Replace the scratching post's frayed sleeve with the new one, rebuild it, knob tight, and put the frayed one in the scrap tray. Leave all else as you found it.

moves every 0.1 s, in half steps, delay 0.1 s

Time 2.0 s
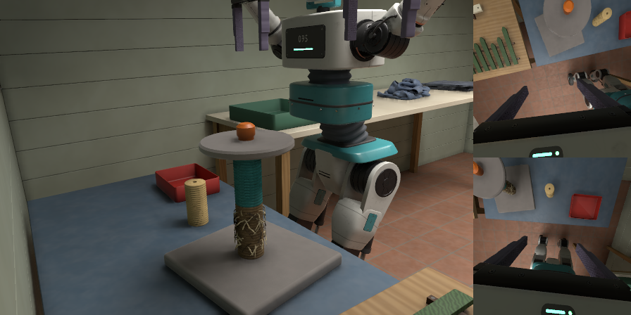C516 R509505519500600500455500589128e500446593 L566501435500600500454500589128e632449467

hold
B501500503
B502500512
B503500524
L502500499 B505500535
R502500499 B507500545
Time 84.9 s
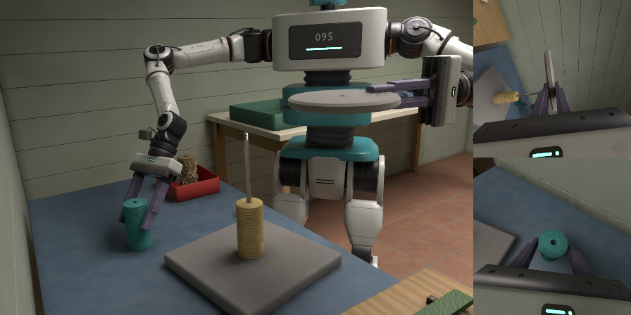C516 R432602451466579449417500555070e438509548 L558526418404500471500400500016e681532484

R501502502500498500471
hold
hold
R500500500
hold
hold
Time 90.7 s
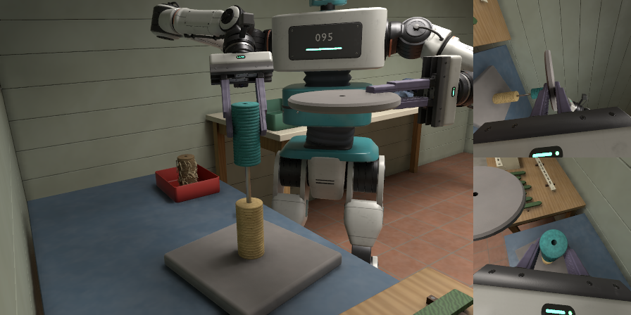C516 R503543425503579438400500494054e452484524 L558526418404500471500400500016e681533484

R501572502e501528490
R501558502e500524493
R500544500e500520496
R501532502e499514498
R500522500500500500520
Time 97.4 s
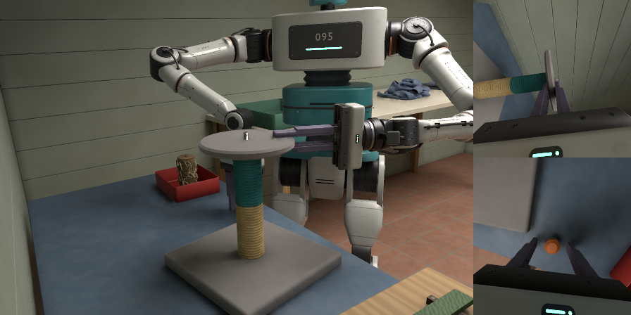C516 R499616493500600500429500570077e446511531 L516548430401499489501400500016e649551474

R500500500500500500460
R500500500500500500471
hold
L500500500
hold
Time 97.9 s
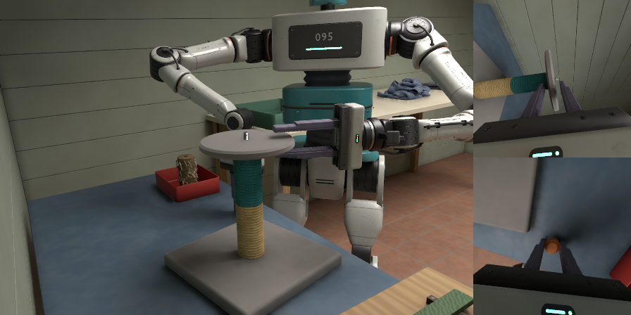C516 R499616493500600500429500570036e446511531 L516548430401500489500400500040e649551474

hold
hold
R500478500 L523500502500500500514
R499454498 L548500505
R500430496500498500500 L578498507
R501414490500494500500 L595498511
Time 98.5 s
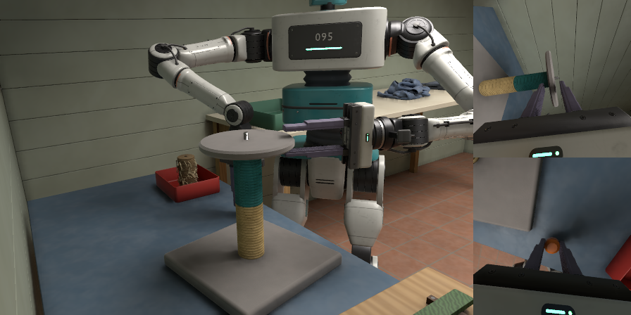C516 R499609493500600500429500570036e445509532 L523548431401500489500400500040e654551476

R501406483500492500500 L597498511
R501404476500488500500 L587500510501502502500
R501404468500484500500e507448493 L564500507
R501406461501482502500 L540500503
R502408456501480502500 L520500501500500500500
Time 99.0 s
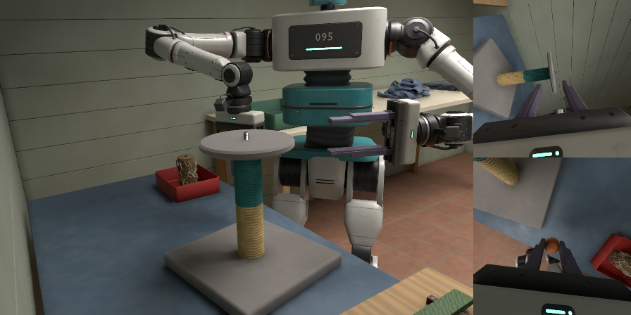C516 R499583486500600499421501562036e444496534 L545548434401500489500400500054e671549487

R503408453502478499500
R502408451500478500500 L500500500
R502408451500478500500
R502410451500478500500
R502412447500478500500e529460474
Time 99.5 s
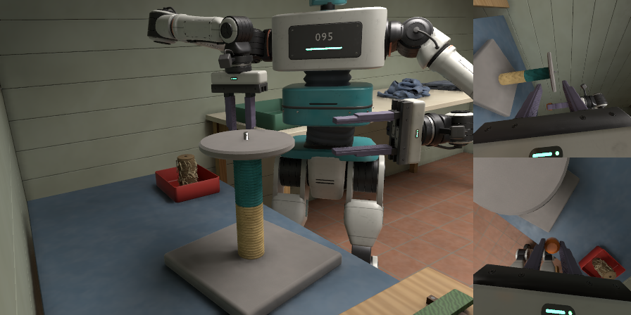C516 R500557473500600500410500544036e448486529 L547548434401500489500400500054e672549488

R502422440500476500500
R503432431498476501500
R504450421498476501500
R503464415498476501500
R503480412498478501500
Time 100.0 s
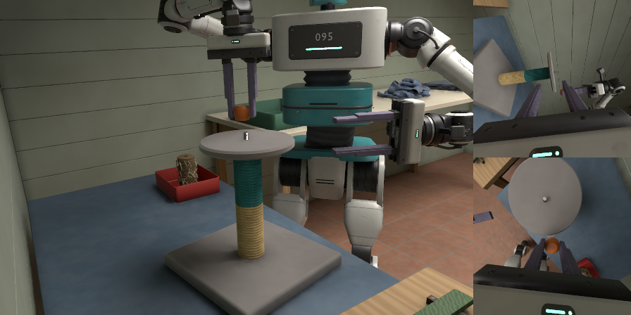C516 R501539454501600501403500523036e459478519 L547548434401500489500400500054e672549488

R503492412498480501500
R504502417498482501500
R503506422498484501500
R501506442498488501500
R500506462497492502500
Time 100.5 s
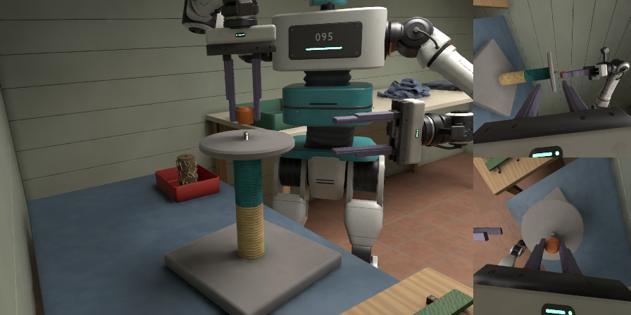C516 R502537433501600501400501505036e477480504 L547548434401500489500400500054e672549488

R497504481
hold
R499500498
hold
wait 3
R501508502
